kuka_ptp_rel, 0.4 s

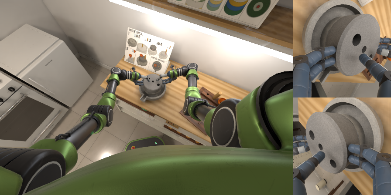R joints 24 22 55 75 -104 70, 571 -232 129, 12 62 -78, -5 -78 -63, 44, tips 0 -42 145, 12 20 144, -12 19 144. L joints -13 28 48 78 -79 74, 586 -91 131, -2 -59 -81, -12 -80 59, 45, tips 0 42 146, 12 -21 145, -12 -20 144. Torso joints 784. Base. Camera 95 -13 947, 40 -8 -91, -20 -98 0

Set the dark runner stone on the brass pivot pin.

R: PTP_REL {A1 0.05, A2 0.27, A3 -0.31, A4 -0.04, A5 -0.04, A6 0.00}
R: GRIP(63.3)
R: SET_index({index_x 0.0, index_y 20.4, index_z 1.4})
R: SET_middle({middle_x 0.0, middle_y 21.4, middle_z 2.7})
L: PTP_REL {A1 0.16, A2 0.11, A3 -0.03, A4 -0.04, A5 -0.18, A6 0.10}
L: GRIP(62.5)
L: SET_index({index_x 0.0, index_y -18.8, index_z 1.8})
L: SET_middle({middle_x 0.0, middle_y -22.4, middle_z 3.4})
